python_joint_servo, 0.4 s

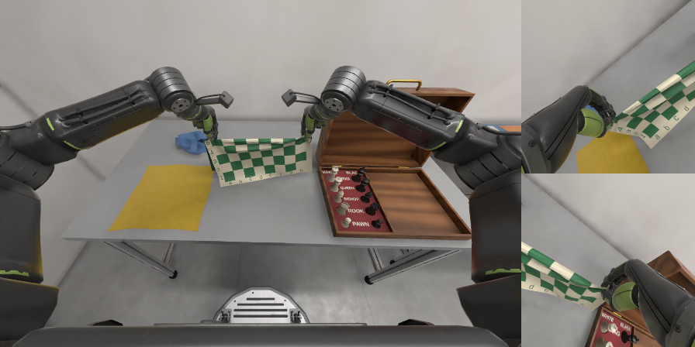R joints 89 40 -77 102 58 -84 62, 558 -150 186, 1 0 -100, 100 -3 1, 0, tips 17 44 122, 23 58 124, 5 55 123, -10 43 56, -22 42 51. L joints 91 42 -81 102 61 -80 59, 559 157 183, 1 0 -100, -100 3 -1, 0, tips 16 -45 122, 23 -54 124, 5 -53 123, -10 -43 56, -22 -41 51. Torso joints 344. Base. Head 0 49. Camera 101 0 530, 66 0 -75, 0 -100 0
right.servo_j([1.550, 0.690, -1.350, 1.774, 1.016, -1.469, 1.082])
right.gripper.move(0.000)
right.move_thumb(0.017, 0.044, 0.122)
right.move_index(0.023, 0.058, 0.124)
right.move_middle(0.005, 0.055, 0.123)
right.move_ring(-0.010, 0.043, 0.056)
right.move_little(-0.022, 0.042, 0.051)
left.servo_j([1.590, 0.728, -1.410, 1.774, 1.062, -1.389, 1.024])
left.gripper.move(0.000)
left.move_thumb(0.016, -0.045, 0.122)
left.move_index(0.023, -0.054, 0.124)
left.move_middle(0.005, -0.053, 0.123)
left.move_ring(-0.010, -0.043, 0.056)
left.move_little(-0.022, -0.041, 0.051)
torso.move(0.344)
base.move(0.000, 0.000, 0.000)
head.move(-0.001, 0.850)

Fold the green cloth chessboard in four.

right.servo_j([1.556, 0.688, -1.346, 1.763, 1.023, -1.472, 1.073])
right.move_thumb(0.018, 0.064, 0.112)
right.move_index(0.021, 0.046, 0.120)
right.move_middle(0.005, 0.046, 0.119)
left.servo_j([1.596, 0.724, -1.407, 1.771, 1.066, -1.401, 1.029])
left.move_thumb(0.018, -0.065, 0.112)
left.move_index(0.021, -0.043, 0.120)
left.move_middle(0.005, -0.044, 0.119)
left.move_ring(-0.011, -0.042, 0.057)
